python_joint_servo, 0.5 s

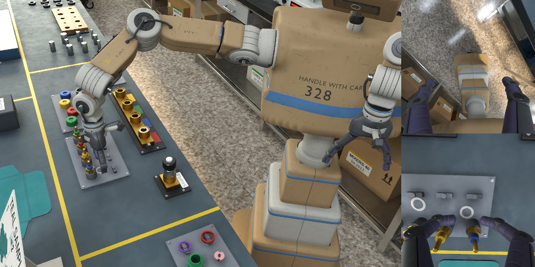R joints -33 105 2 71 -62 22 47, 254 -678 27, 0 0 -100, 82 57 0, 40, tips 0 -29 130, 0 28 131. L joints 121 -2 -89 106 -81 28 -70, 282 31 192, 0 0 -100, 0 -100 0, 126, tips 0 75 146, 0 -74 147. Torso joints 503. Base. Camera 1032 -276 828, -77 -10 -63, -15 99 4
right.servo_j([-0.579, 1.830, 0.036, 1.234, -1.076, 0.384, 0.815])
right.gripper.move(0.040)
right.move_thumb(0.000, -0.029, 0.130)
right.move_index(0.000, 0.028, 0.131)
left.servo_j([2.111, -0.030, -1.558, 1.844, -1.413, 0.497, -1.224])
left.gripper.move(0.126)
left.move_thumb(0.000, 0.075, 0.146)
left.move_index(0.000, -0.074, 0.147)
torso.move(0.503)
base.move(0.000, 0.000, 0.000)

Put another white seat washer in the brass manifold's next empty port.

right.servo_j([-0.745, 1.834, 0.089, 1.207, -0.961, 0.409, 0.852])
right.gripper.move(0.041)
